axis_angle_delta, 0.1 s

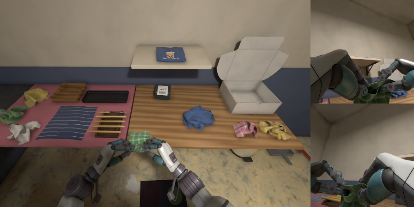R 518 43 880, 49 79 -37, 55 4 83, 0, tips 21 46 154, 31 63 155, 6 60 154. L 513 121 882, 52 -77 -37, -54 4 -84, 0, tips 21 -46 154, 30 -62 155, 6 -59 154. Base. Head 0 43. Camera 165 0 1504, 73 0 -68, 0 -100 0

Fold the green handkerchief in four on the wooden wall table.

right position: 0.9 -0.1 1.2; thumb: 0.1 1.8 -0.6; index: -0.2 -1.2 -0.5; middle: 0.0 -0.3 -0.2
left position: 0.8 -0.1 1.1; thumb: 0.2 -1.9 -0.6; index: -0.1 1.1 -0.4; middle: 0.0 0.3 -0.1
head: -0.1 0.0
